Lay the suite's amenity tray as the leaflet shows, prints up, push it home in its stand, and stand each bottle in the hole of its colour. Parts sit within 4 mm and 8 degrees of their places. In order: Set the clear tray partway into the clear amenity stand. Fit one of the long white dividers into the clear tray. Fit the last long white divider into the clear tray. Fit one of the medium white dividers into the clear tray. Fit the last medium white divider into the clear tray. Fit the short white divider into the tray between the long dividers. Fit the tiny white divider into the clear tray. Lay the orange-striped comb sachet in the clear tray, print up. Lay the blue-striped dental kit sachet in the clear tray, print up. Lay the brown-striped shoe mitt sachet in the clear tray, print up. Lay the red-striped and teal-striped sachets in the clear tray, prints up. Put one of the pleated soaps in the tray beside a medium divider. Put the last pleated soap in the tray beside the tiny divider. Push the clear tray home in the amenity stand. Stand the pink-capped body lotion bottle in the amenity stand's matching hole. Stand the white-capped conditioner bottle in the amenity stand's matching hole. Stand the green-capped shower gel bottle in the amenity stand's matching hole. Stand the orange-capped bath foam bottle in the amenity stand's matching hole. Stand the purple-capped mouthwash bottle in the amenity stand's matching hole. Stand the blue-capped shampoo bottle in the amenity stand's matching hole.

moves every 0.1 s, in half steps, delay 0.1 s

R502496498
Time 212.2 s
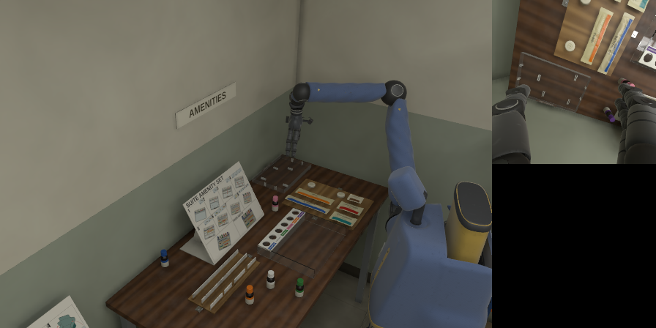C530 R562770763500600500471500404152t500408677i515590678m485590678e672692744

R502494498
R500488496e498494504
R500478496e497484506
R502468496e497474506
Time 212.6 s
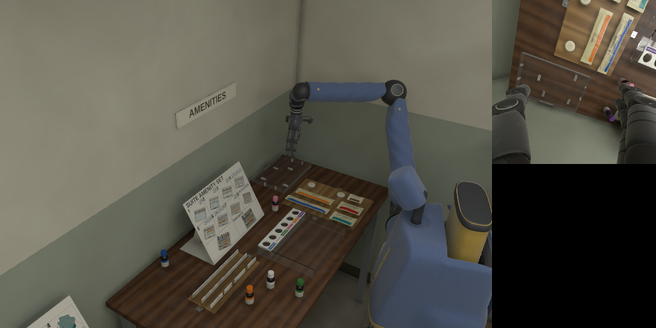C530 R562768763500600500471500404152t500408677i515590678m485590678e671689743

R502460498e497468506
R502452498e496460502
R500444496e494456497
R500446496e496458500
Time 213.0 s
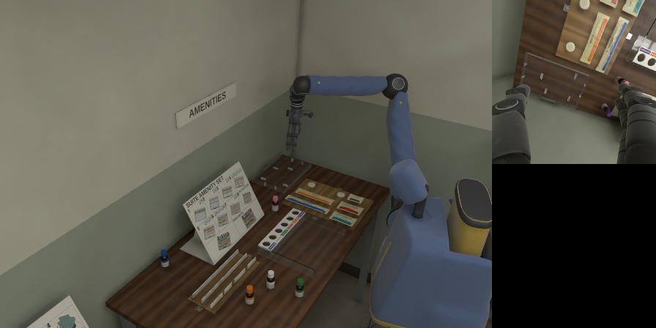C530 R562760763500600500471500404152t500408677i515590678m485590678e671683743

R502450496e496458502
R502456498e498460504
R502454496e498460504
R502454496e496462504
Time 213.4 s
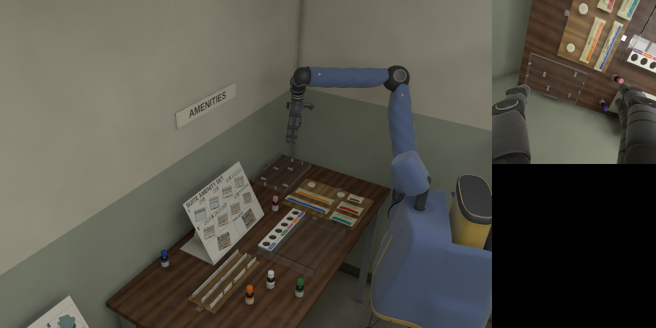C530 R562750763500600500471500404152t500408677i515590678m485590678e671673742

R500456496e496462504
R500458496e497464506
R502460496e497464508
R502456498e497462506
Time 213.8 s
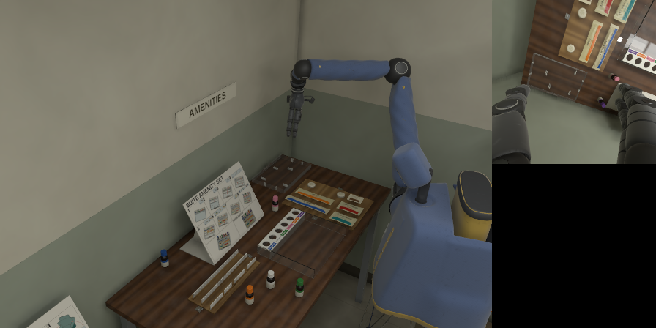C530 R562740763500600500471500404152t500408677i515590678m485590678e671663742

R502452498e496460504
R502454496e496462504
R500458496e497464506
R500458496e495462506
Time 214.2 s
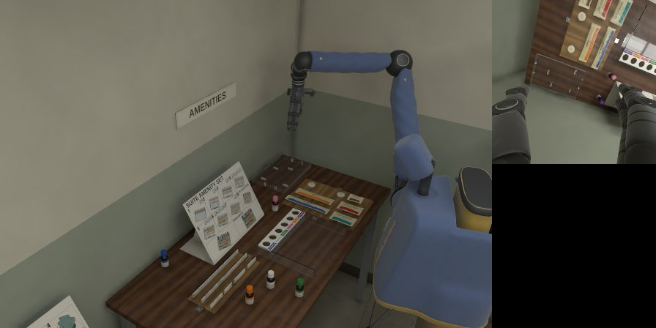C530 R562731763500600500471500404152t500408677i515590678m485590678e671654742

R502454496e496460504
R502454496e498460504
R502454496e497462506
R502454498e495462506
